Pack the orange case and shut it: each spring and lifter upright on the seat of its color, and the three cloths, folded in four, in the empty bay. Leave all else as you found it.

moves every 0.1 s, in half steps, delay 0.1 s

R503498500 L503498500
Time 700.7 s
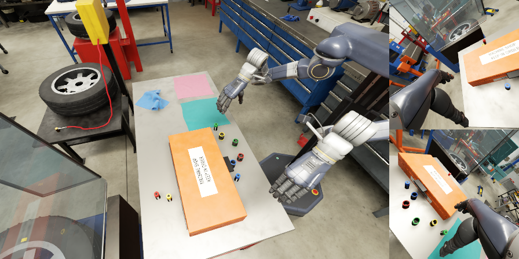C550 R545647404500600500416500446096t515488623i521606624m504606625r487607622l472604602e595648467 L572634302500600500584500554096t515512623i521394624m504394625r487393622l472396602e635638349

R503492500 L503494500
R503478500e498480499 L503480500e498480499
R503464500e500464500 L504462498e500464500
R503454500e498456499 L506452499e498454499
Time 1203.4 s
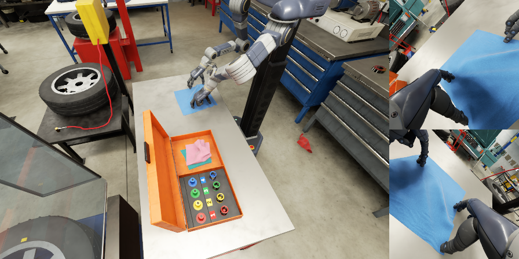C550 R504699518499600499410499456094t516494624i524603625m506603625r490541566l479539559e590653578 L511696462516599502598484512096t515509624i524396625m506397625r490459566l478461559e546596403

R498484499t499502500i500496500m500496500 L503488500497496510500t500496501i500503501m500501500
R493478492499502502500t500506501i500498501m501498500l500500499 L500486500498490516500t500499500i500501500
R485478483t501516501i499493501m500493500r500500497l500500497 L498490499498486516500t500497500i500503500m500504500
R477484477t500500499i500497500m500496500r500500501l500500501 L498494496496486515500
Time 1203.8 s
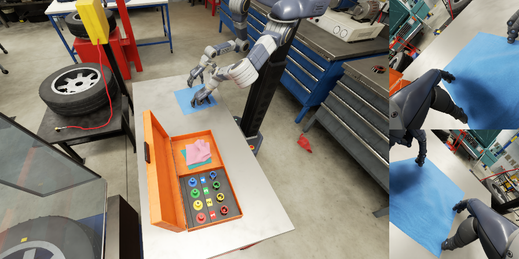C550 R504696518499600499410499457083t515499625i524597626m506598626r490541566l479539559e590653577 L511694462509600501598491516090t515505625i524400626m506400626r490459566l478461559e550600401

R471492475i500500499m500496500l500500501 L497498498497486510500i500503500
R470496477500504500500t499493498i500501499m500496500 L496500499498486506500t500497500i500504500m500504500
R473502479t500500499i500499499 L494502498500488503500t500493500m500504500
R479506481t500503500i500497500m500496500 L496506499500490500500t500496500i500503500m500505500
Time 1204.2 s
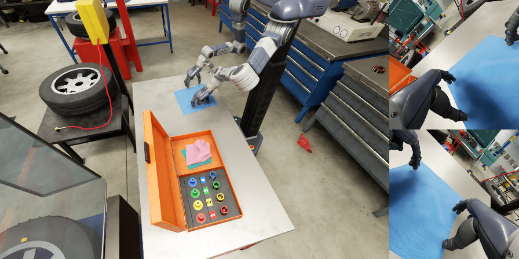C550 R498694513499600500409499458078t515501625i524595626m506593626r491541566l479539559e583656571 L510694461501600500596499527083t515503625i524405626m506404626r490459566l478461559e551605401

R487508487t500504500i500496500m500497500 L497508500t500497500i500503500m500505500
R492510494t500504500i500495500 L500510503t500497500i500503500m500505500
R497512498 L502512501i500503500
R500514500t500504500i500499500m500497499r500500499 L502512501i500503500e496504505
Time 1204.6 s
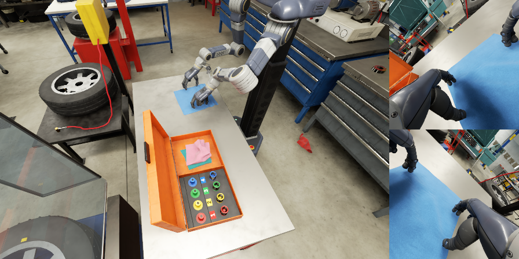C550 R494695509499600500409499459069t515504625i523590626m506588626r491541566l479539559e580657568 L509695461501600500595499531072t515498625i524409626m506411626r490459566l478461559e551607402

R502512501t500511500i500496500m500493499r500500497l500500498 L502512501t500498500i500503500e496504505
R502510501t499500500i500499500m501500500r499500500l501500500 L502510501t500496500i500502500m500503499e499506504
R502508501t500497500m500502500l500500501 L503506500t500501500i500500499m500500499e500504503
Rl500500501 Lt500497500i500502500m500503500e499500502
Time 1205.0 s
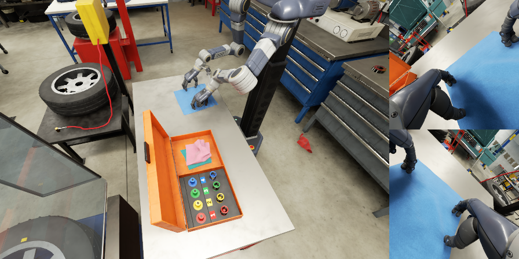C550 R493698509499600499409499459058t515512625i523586626m506584625r490541565l479539558e580656568 L509698461501600500595499531067t515494625i524412626m506413625r490459566l478461559e551608403

Rt500495500 L502500501t500487500i500507500m500507500r500500498l501500498
Lt501480498i499510500m500510499r500500497
Lt500486499l501500497
Lt500490498i500509499m500509499r500500497
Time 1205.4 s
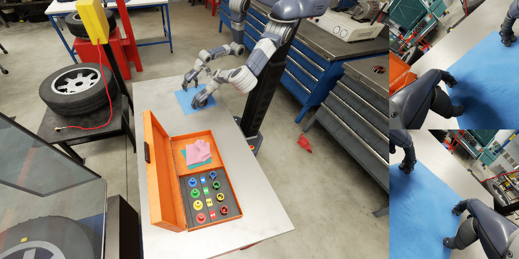C550 R493698509499600499409499459065t515507625i523587625m506587625r490541566l478539560e580656568 L509698461501600500595499531050t516484625i523418625m506420625r490459564l479461558e551608403

Lt500497499m500507500r500500497l501500498
Lt499500500l500500498
Li500503501m500503501r500500497l500500498
Rt501498500 Lr500499498l500499498
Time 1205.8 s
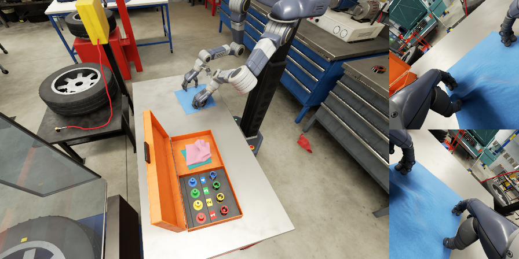C550 R493698509499600499409499459065t515506625i523587625m506587625r490541566l478539560e579657568 L509698461501600500595499531032t516475623i523427625m506429624r490460561l479460555e551608403

Rm500501501 Li500502500r500499499l500499499
Rt501498499 Lm500502500r500499501l500500501
Rm500501500 Li500502499r500500502
R503504502 L502500501499500502500t500502500i500499500m500499500
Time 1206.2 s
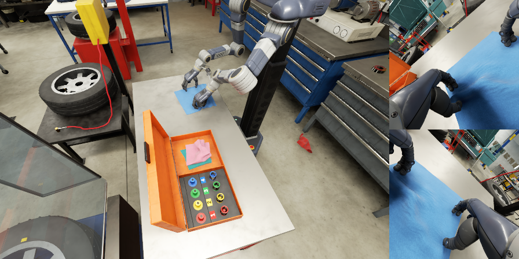C550 R493698509499600499409499459066t515505624i523587625m506587625r490541566l478539560e579657568 L509698461501600500595499531032t515477624i523429625m506431625r490459560l479460554e551608403

Rt500501500 L502500501499500504500t500506501i500495501m500493501r500501503l500500502
R503506502 Lt500508501i500492501m500490501r500502503
Rt500501501 Lt500508500i500493500m500491500r500502503l500500502
R503508502 Lt501507500m500495500r500500502l500500502
